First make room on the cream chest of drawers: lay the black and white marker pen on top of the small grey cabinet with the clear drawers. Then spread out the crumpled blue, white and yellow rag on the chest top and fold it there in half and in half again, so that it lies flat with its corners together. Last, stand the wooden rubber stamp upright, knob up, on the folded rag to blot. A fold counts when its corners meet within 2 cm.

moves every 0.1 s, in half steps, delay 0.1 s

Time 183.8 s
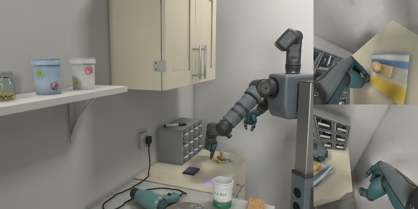C508 R643606738484598492454500589020t515523624i515571626m506543575r490540566l479539560e728566737 L582644722485599503469498405000t515457624i517448626m506456570r490460562l479460556e582580635

Lm500500497r500500497l500500498
L504494498
L502478495t501495497i501508497m500500501r500499500l501500500
L499462494t500506499i499496499m500500505r500499503l500500502e494490492
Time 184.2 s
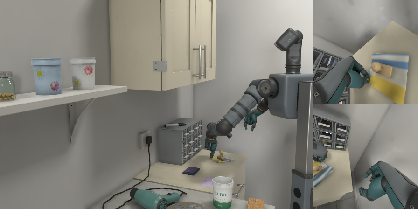C508 R643606738484598492454500589020t515523624i515571626m506543575r490540566l479539560e728566737 L583643722485599503469498405000t515457624i517448626m506456567r490460559l479460554e582580634

L499456494t500513500i497485501m500500506r500500504l500501505e491486491
L501460493t500513501i498487500m500500506r500501504l500501505
L500476496t500510501m500500502r500501503
Lm500500501
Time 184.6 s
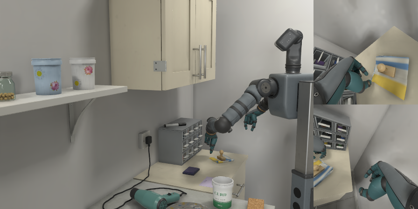C508 R643606738484598492454500589020t515523624i515571626m506543575r490540566l479539560e728566737 L582635721485599503468498405008t515469625i515436626m506456574r490460564l479461559e580576632

L502498499r500500502
hold
Lt500501500i500499500
L504500500500506500500t500507500i500493500
L508500503501516502500t500512500i500488500
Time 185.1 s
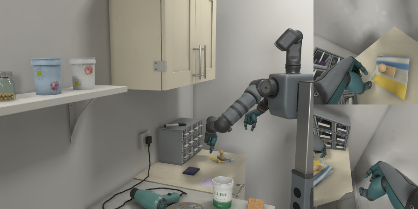C508 R643606738484598492454500589020t515523624i515571626m506543575r490540566l479539560e728566737 L582635721485599503469498405011t515472625i516435626m506456574r491460566l479461559e579576632

L510500506503524501500t500515500i499485500
L514502506504530500500
L515502508504534500500
L515504508503536501500
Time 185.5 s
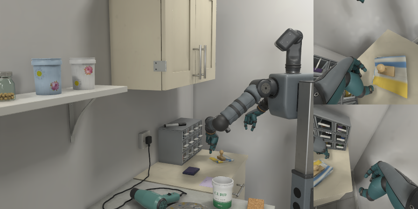C508 R643606738484598492454500589020t515523624i515571626m506543575r490540566l479539560e728566737 L584635722485599507453499412033t515486625i515420626m506456574r491460566l479461559e577574634

L515504508503536501500
L514504506503536501500
L514504506503536501500
L514504506503536501500
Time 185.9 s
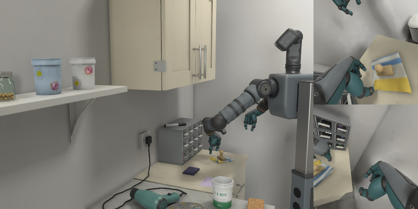C508 R643606738484598492454500589020t515523624i515571626m506543575r490540566l479539560e728566737 L587636725488598513431501428036t515488625i515419626m506456574r491460566l479461559e576574639

L515502508503536501500
L515502508503536501500
L513502509503534501500
L512502507502532499500
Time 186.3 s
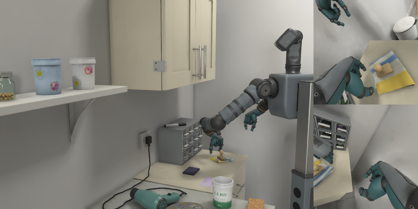C508 R643606738484598492454500589020t515523624i515571626m506543575r490540566l479539560e728566737 L589637727491598517414502449036t515488625i515419626m506456574r491460566l479461559e577576645

L511502504502524499500
L508502503503516501500
L504500500501508502500
hold
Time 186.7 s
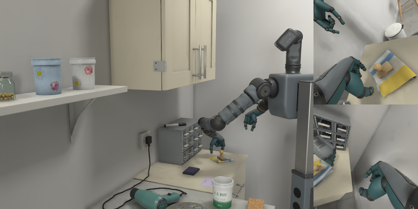C508 R643606738484598492454500589020t515523624i515571626m506543575r490540566l479539560e728566737 L591638728495598520406502466036t515488625i515419626m506456574r491460566l479461559e578578650

L504498498500500500500
hold
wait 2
L502512499
L500526500
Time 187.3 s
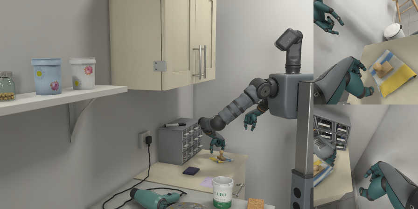C508 R643606738484598492454500589020t515523624i515571626m506543575r490540566l479539560e728566737 L592638728495598520406502467036t515488625i515419626m506456574r491460566l479461559e578578650

L502528499
L502522499
L504520498
L502516499
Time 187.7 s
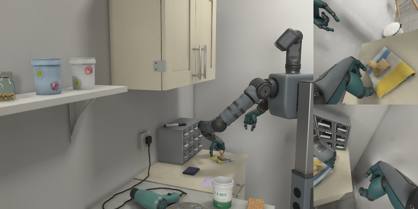C508 R643606738484598492454500589020t515523624i515571626m506543575r490540566l479539560e728566737 L591644729496598520406502467036t515488625i515419626m506456574r491460566l479461559e579580652

L501508497
L501506497
hold
Lt500501500
Lt500503500i500498500
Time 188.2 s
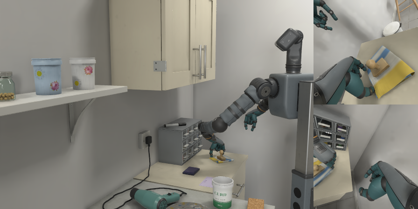C508 R643606738484598492454500589020t515523624i515571626m506543575r490540566l479539560e728566737 L591645729495598520406502467035t515488624i515419626m506456574r491460566l479461559e580581652

L506506499t500509500i500493500
L509506500t500510500i500493500
L509506500t500510500
L506506499t501508500
hold
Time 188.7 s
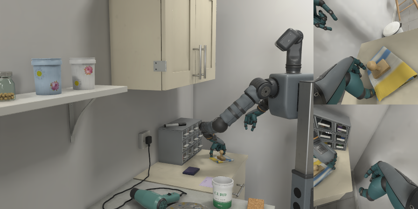C508 R644606738484598492454500589020t515523624i515571626m506543575r490540566l479539560e728566737 L593645729495598520406502467045t514494624i515412626m506456574r491460566l479461559e580581653

hold
Lt502497500i501502500
Lt502490500i501508500m500500498r500499498l500499499
Lt502483500i501514500m500500497r500500497l501500497
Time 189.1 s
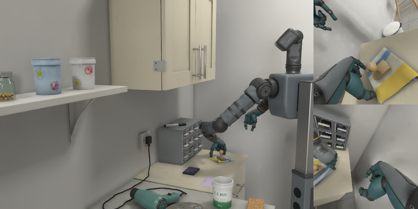C508 R644606738484598492454500589020t515523624i515571626m506543575r490540566l479539560e728566737 L593645729495598520406502467049t514498624i515412626m506456574r491460566l479461559e580581653

Lt502482500i501513500m500500497
Lt502486499m500500497r500500497l501500497
Lt502490499i500505499m500500497r500500497
Lm500500497l500500498
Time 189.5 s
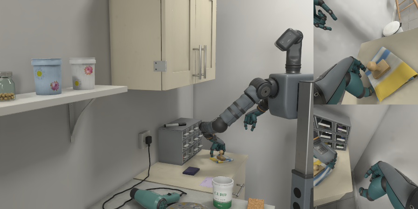C508 R643606738484598492454500589020t515523624i515571626m506543575r490540566l479539560e728566737 L592645729494598520406501467030t513485624i516425626m506456571r491460563l479461556e580581653

Lm500500497r499499498l500499498
hold
Lm500500501l500499500
Lt502499501i500498501r500499501l500500501
L503504496t501505501i499492501m500500504r500500502l500500502
Lt501512501i499485501m500500505r500500504l500500503
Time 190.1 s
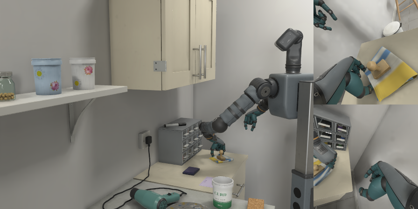C508 R643606738484598492454500589020t515523624i515571626m506543575r490540566l479539560e728566737 L593645729495598520406502467026t514482624i516426625m506456568r490459560l479460555e580581653

L500506496t502514501i500485500m500500505r500501505l500500503
L497506495t502516500
L495506494t503514499m500500502r500500502
L494506492t504511499l500501501
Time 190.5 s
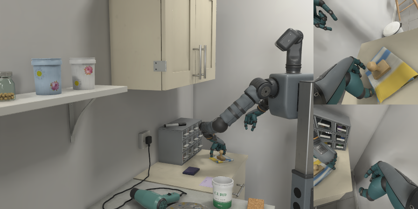C508 R644606738484598492454500589020t515523624i515571626m506543575r490540566l479539560e728566737 L593645729495598521406502467045t513494625i515411626m506456574r490460566l478460558e580581653

Lt504508500
L497504493t504505500
Ll501500501
L497502495t502495501i500503500
